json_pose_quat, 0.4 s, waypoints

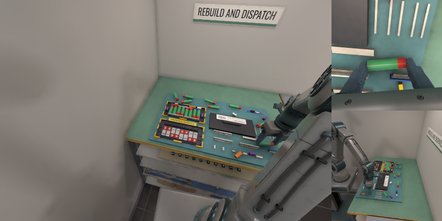R 417 -226 37, 0 0 -100, 10 -100 0, 64. Base. Camera 3 165 586, 69 13 -72, 18 -98 0
{"arm": {"position": [0.417, -0.226, 0.037], "rotation": [0.000, -0.999, -0.050, 0.002], "gripper": 0.064}, "base": [0.000, 0.000, 0.000]}

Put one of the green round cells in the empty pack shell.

{"arm": {"position": [0.416, -0.197, 0.067], "rotation": [-0.004, -1.000, 0.024, 0.001], "gripper": 0.055}}
